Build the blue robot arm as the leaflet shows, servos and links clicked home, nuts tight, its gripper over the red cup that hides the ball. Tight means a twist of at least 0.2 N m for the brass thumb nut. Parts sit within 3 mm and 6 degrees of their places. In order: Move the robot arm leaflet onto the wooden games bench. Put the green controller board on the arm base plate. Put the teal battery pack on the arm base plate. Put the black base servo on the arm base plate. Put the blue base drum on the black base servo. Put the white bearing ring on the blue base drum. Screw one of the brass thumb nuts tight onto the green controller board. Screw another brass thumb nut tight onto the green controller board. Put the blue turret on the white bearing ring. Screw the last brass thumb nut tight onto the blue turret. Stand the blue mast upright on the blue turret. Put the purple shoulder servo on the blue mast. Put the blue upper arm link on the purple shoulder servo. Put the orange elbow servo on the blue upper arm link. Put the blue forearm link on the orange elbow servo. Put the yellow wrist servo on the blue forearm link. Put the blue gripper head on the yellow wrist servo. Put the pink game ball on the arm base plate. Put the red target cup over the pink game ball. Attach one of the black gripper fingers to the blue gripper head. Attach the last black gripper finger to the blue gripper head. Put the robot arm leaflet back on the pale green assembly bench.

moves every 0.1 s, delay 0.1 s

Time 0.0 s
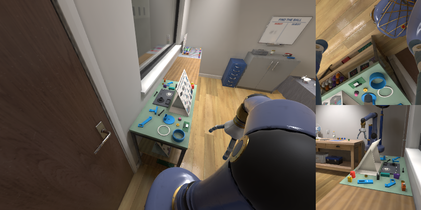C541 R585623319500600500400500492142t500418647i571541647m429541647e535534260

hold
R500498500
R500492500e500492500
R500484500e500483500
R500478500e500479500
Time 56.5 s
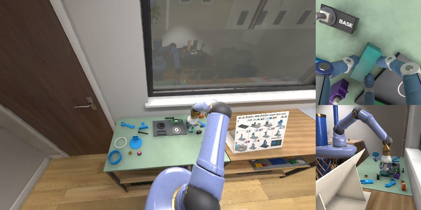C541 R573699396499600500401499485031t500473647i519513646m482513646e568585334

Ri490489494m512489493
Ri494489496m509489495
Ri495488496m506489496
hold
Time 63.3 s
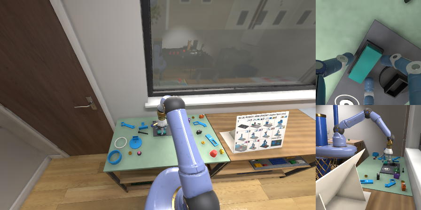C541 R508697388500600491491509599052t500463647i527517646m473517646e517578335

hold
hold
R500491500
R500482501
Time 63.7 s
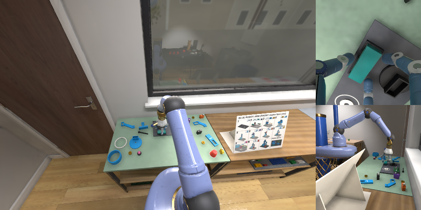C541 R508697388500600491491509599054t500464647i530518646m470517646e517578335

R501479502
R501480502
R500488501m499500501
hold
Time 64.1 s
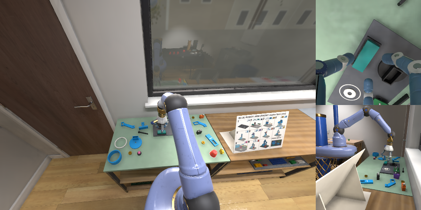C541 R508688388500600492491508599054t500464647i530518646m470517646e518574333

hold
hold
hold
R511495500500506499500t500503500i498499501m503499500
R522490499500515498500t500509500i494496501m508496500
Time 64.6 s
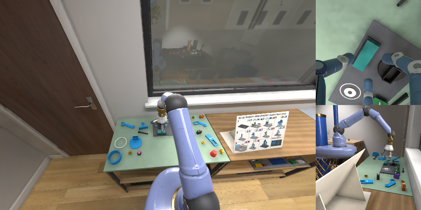C541 R508688388500600491492509599055t500464647i530518646m469518647e518573332

R532490498501524498500t500512500i490494500m511494500
R539494498501532497500t500512500i489493500m511493500
R542496498501538497500t500503499i495497498m504497498
R541496498501540497500t500512495i484491493m515491493
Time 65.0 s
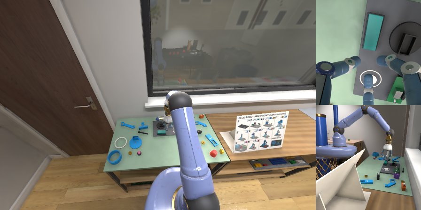C541 R523684388500600493532507594030t500477647i520512647m480511647e521569331

R540497497501540497500t500504500i496498500m504498500
R537497498501540497500t500506498i493496497m508496497
R536497498501541497500t500514494i484491490m517491490
R535497498501540497500t500499501i501501501m499501501
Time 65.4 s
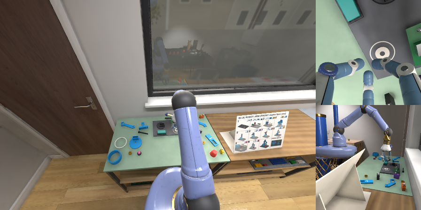C541 R540683387500600494582503558011t500485644i511507643m489506643e525568330

R535497498501540498500t500503499i495497498m505497498
R534497498501540498500t500492505i509506506m491506506
R534498498501541498500t500495503
R534498498501540498500
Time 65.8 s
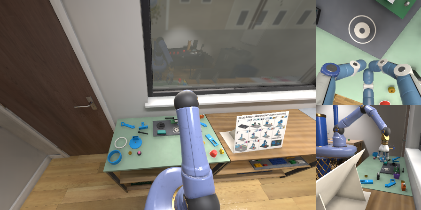C541 R555682386500600496600500500010t500485645i511506644m490506644e528568331

R536497498501540498500
R537497497501540499500
R538497497501540499500
R539497498501539499500
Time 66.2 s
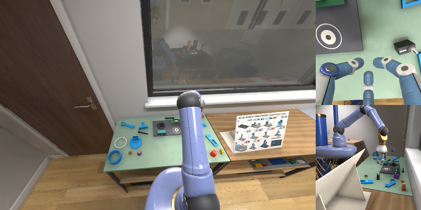C541 R571680385499600498581499442019t500482647i516509647m485509647e531571333

R538498498501535499500
R535500497500530499500
R532503498500525499500
R528507498501520499500
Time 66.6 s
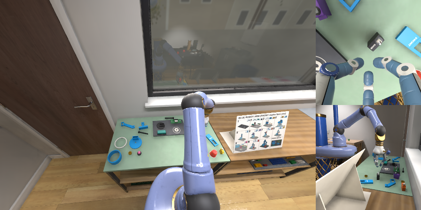C541 R587680384499600499543499410020t500482647i516509647m485509647e537575336

R517511499501511500500
R506513500501504500500
R501509500
hold
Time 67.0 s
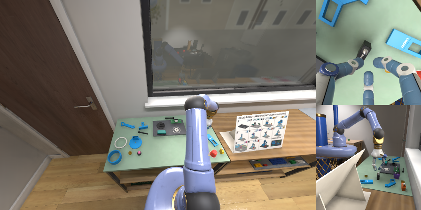C541 R593685384499600500529500404020t500482647i516509647m485509647e542580338

hold
hold
Rt500489500i501500500m499500500
Rt500486500
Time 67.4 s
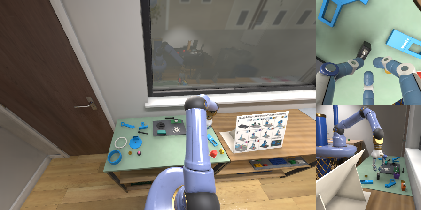C541 R593685384500600500529500404020t500482647i516509647m485509647e542580338

Rt500485500
Rt500491500
hold
hold
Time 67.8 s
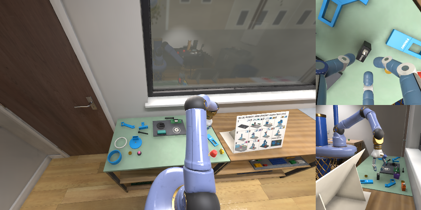C541 R593685384500600500529500404032t500465647i517509647m484509647e542580338

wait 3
R500510500
R501520500
R501523500500499500500
R500520500
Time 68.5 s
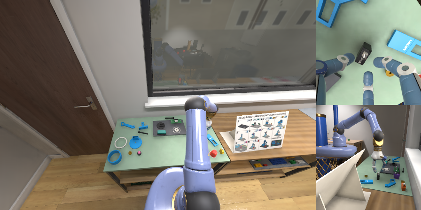C541 R594689384500600500529500404032t500465647i517509647m484509647e543582339

R500516500
R500511500
R500506500
hold
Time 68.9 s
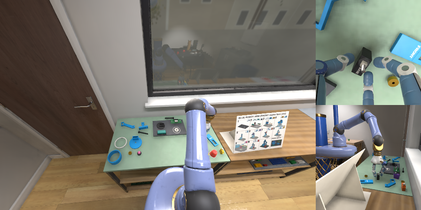C541 R594697384500600500530500405032t500465647i517509647m484509647e544586341

R500500500
hold
Rt500512500i492496501m508495500
Rt500513502i489494498m511494497
Rt500513501i488493496m512493496
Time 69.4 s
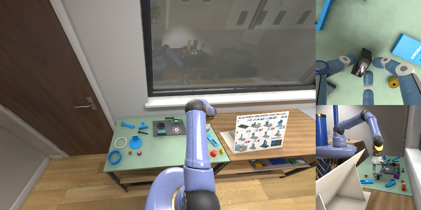C541 R594697384500600500530500405023t500471647i513508648m487507647e544587341

Rt500514500i489493494m511493494
Rt500517497i485490490m513491491
Rt500519496i486489490m513490491
Rm512489491
